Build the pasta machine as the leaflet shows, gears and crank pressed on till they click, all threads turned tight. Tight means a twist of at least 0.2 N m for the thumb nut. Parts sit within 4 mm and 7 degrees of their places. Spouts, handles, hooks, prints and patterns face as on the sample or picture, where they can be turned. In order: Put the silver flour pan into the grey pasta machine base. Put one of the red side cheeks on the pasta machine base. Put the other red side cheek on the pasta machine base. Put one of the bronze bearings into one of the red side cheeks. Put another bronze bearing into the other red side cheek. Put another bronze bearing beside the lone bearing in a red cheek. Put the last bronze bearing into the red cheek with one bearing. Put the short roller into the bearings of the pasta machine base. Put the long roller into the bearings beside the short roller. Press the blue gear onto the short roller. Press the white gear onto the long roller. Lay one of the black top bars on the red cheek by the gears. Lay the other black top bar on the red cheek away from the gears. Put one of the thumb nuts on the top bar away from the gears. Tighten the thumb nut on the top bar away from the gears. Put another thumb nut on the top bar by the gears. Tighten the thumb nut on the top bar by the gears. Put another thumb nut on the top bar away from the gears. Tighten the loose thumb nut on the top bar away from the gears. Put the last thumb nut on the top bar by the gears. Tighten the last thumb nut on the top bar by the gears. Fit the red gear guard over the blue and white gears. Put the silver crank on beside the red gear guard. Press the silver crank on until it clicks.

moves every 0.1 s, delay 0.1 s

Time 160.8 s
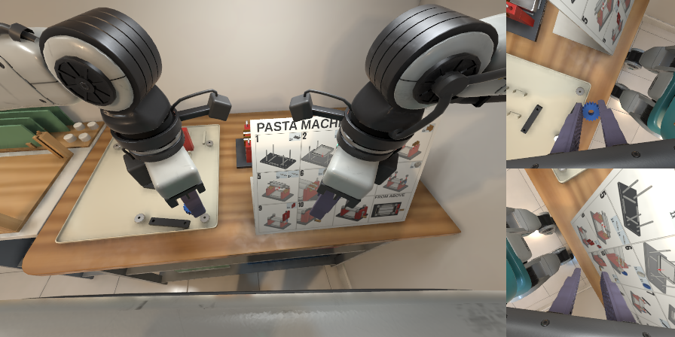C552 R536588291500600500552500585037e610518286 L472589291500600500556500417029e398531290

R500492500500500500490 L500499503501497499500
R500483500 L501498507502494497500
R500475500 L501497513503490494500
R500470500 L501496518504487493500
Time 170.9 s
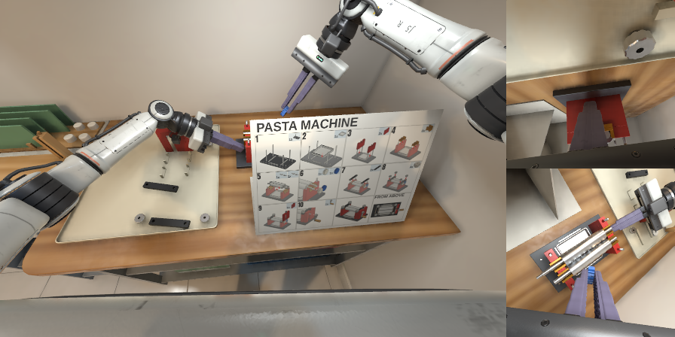C552 R528587371463593504423466554011e588537302 L492619360581558507491500600000e407575287

R516509499502484491500
R517509500502484490500
R517509500502484490500
R516509500502484491500
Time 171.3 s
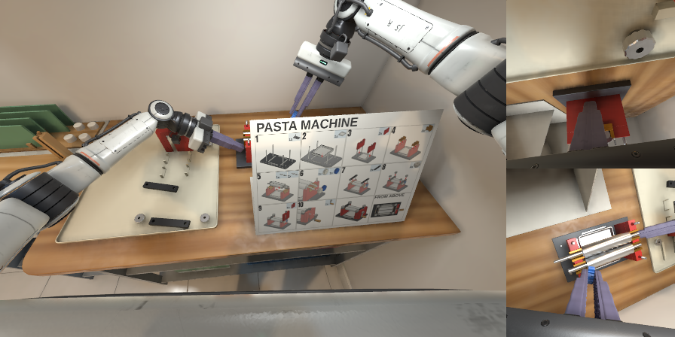C552 R536591370476597500408477532011e584535303 L492619360581558507491500600000e407575287

R517508501502484491500
R517508501502484491500
R516508500502484491500
R515509501502485491500
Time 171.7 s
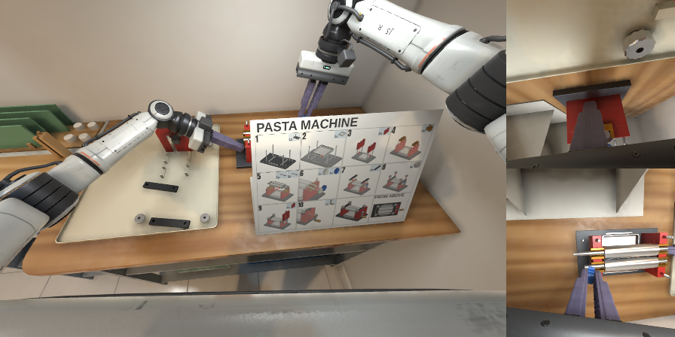C552 R543595370490599498401490507011e581535304 L492619360581558507491500600000e407575287

R510513501502490494500
R504518500501495497500
R501518500
R499516500500499500500
